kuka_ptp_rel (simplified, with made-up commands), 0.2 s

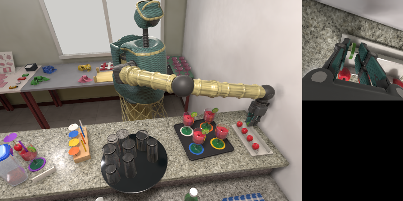R joints 104 -8 70 60 -67 -79 2, 811 294 1158, 0 -1 -100, 88 -48 0, 24. Torso joints 808. Base. Camera 1094 -667 1954, -66 44 -61, 57 82 -2

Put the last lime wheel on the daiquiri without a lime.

PTP_REL {A1 0.09, A2 0.06, A3 0.01, A4 0.18, A5 0.03, A6 0.02, A7 0.11}
GRIP(0.0)
